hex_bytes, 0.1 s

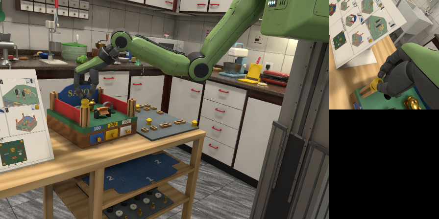R -245 229 863, 0 100 0, -100 0 3, 7, tips 15 36 124, 24 59 125, 6 56 125, -10 40 66. Base. Camera 1225, 3 28 96, 99 -12 0

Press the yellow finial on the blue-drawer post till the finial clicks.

7F27F782C80D7FE803FF680080E8008007E98008007F0800800800800800800800
